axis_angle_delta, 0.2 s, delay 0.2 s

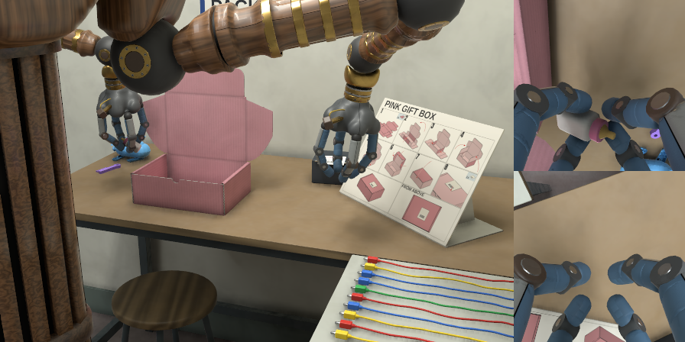R 594 -296 165, -1 18 -98, 68 72 12, 31, tips 0 -26 179, 25 0 179, 0 25 178, -26 0 178. L 487 378 134, 15 7 -99, -94 32 -12, 23, tips 0 17 176, 25 1 178, -1 -26 178, -16 2 173. Base. Camera -572 -1031 626, 72 62 -32, 65 -76 -1

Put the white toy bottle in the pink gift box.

right position: 0.0 0.0 0.0; rotation: 0.97 -0.17 0.20 0.1; gripper: 3.2; thumb: 0.0 0.1 0.0; index: 0.1 0.0 0.0; middle: 0.0 0.0 0.0; ring: 0.0 0.0 0.0
left position: 5.1 -10.7 0.1; rotation: 0.28 -0.45 -0.85 2.7; gripper: 0.7; thumb: 0.0 -0.4 -0.3; index: -1.3 -0.1 -0.7; middle: 0.1 1.3 -0.7; ring: 0.1 -0.1 0.0
base: 0.0 0.0 0.0
